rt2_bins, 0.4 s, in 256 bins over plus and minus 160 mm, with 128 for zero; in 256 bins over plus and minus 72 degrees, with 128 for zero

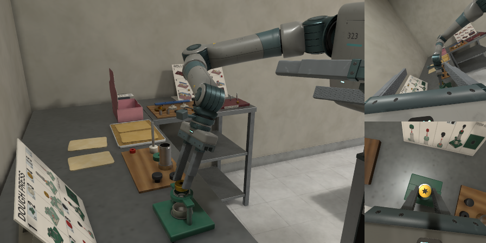R 614 -152 135, 37 6 -93, 16 -99 0, 43. L 490 152 477, 28 -96 -7, -87 -22 -44, 128. Base. Camera 885 560 583, -34 -88 -33, -93 36 -1

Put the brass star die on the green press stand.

0 129 128 118 128 128 128 190 128 128 128 128 128 128 0 128 128 128
